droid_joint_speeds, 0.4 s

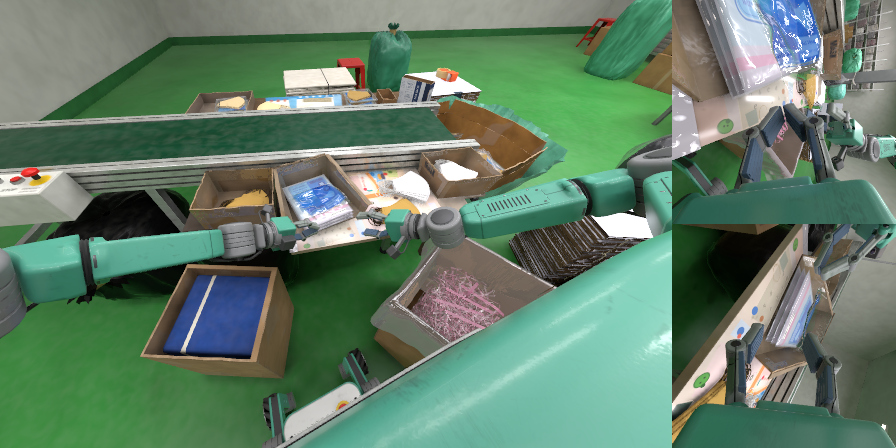R joints 60 74 76 124 -29 22 8, 455 -287 733, 72 50 -47, 40 25 88, 50. L joints 78 9 63 80 34 -5 136, 508 -150 725, 15 -88 -45, 8 -44 89, 3. Torso joints 234. Base. Head -25 50. Camera 113 -36 1233, 58 -27 -77, -42 -91 0

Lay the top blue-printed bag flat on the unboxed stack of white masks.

[-0.11, -0.39, -0.03, 0.23, 0.26, 1.23, -0.02, 0.57, 0.00, 0.00, 0.00, 0.00, 0.00, 0.00, 0.00, 1.00, 0.000, 0.000, 0.000, 0.000, 0.00, 0.00]
